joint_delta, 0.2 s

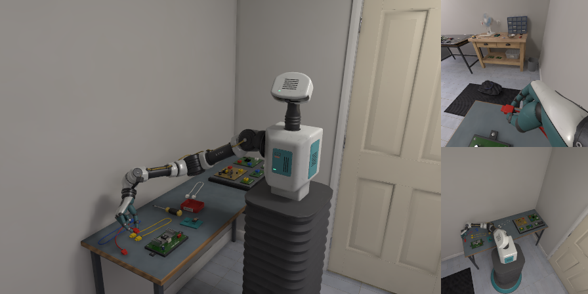R joints 17 58 73 97 -68 -6, 475 -479 130, -2 62 -79, 100 -1 -3, 5, tips 16 33 124, 15 61 125, 6 44 63, -10 42 56, -22 42 51. Torso joints 375. Base. Camera 1218 525 888, -76 -56 -31, -60 80 1

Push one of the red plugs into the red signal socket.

R547499566474428535495t504531486i506471486m500500500r500500500l501499500 B500500500
